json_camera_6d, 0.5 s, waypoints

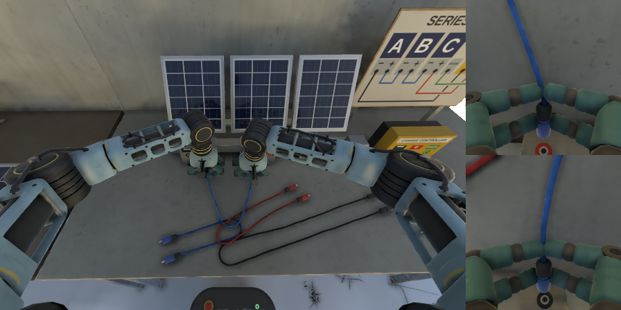R 61 64 660, 0 51 86, -100 0 0, 0, tips 19 -4 105, 19 5 106, -19 12 107, -19 -12 107. L -89 67 655, 0 63 78, -100 1 -1, 0, tips 18 7 107, 19 -8 107, -19 -11 107, -19 13 107. Base. Head 0 51. Camera 1459, 0 -63 -78
{"right": {"position": [0.061, 0.064, 0.660], "rotation": [0.004, 0.861, -0.509, -1.000, 0.003, -0.003], "gripper": 0.000, "thumb": [0.019, -0.004, 0.105], "index": [0.019, 0.005, 0.106], "middle": [-0.019, 0.012, 0.107], "ring": [-0.019, -0.012, 0.107]}, "left": {"position": [-0.089, 0.067, 0.655], "rotation": [0.015, 0.776, -0.631, -1.000, 0.013, -0.008], "gripper": 0.000, "thumb": [0.018, 0.007, 0.107], "index": [0.019, -0.008, 0.107], "middle": [-0.019, -0.011, 0.107], "ring": [-0.019, 0.013, 0.107]}, "base": [0.000, 0.000, 0.000], "head": [0.001, 0.885]}

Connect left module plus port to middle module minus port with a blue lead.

{"right": {"position": [0.061, 0.063, 0.662], "rotation": [0.005, 0.864, -0.503, -1.000, 0.003, -0.005], "gripper": 0.000, "thumb": [0.019, 0.009, 0.091], "index": [0.019, -0.015, 0.082], "middle": [-0.019, -0.012, 0.081], "ring": [-0.019, 0.011, 0.081]}, "left": {"position": [-0.089, 0.066, 0.657], "rotation": [0.014, 0.782, -0.623, -1.000, 0.013, -0.007], "gripper": 0.000, "thumb": [0.018, -0.010, 0.091], "index": [0.019, 0.015, 0.081], "middle": [-0.019, 0.011, 0.082], "ring": [-0.019, -0.011, 0.080]}, "base": [0.000, 0.000, 0.000], "head": [0.001, 0.885]}
